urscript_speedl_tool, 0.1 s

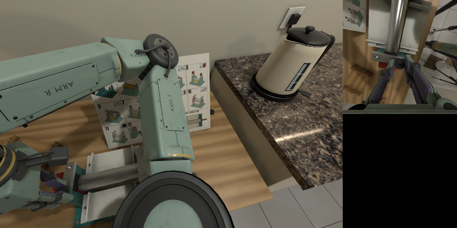R -246 356 64, 0 100 1, 42 1 -91, 24. Base. Head 2 52. Camera 1340, 0 79 62, 100 0 0

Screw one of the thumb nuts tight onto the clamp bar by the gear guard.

speedl(in_tool([0.000, 0.000, 0.000, 0.01, 0.02, 2.07]), a=5)
rq_move(215)
set_base([0.000, 0.000, 0.00])
set_head([0.00, 0.00])
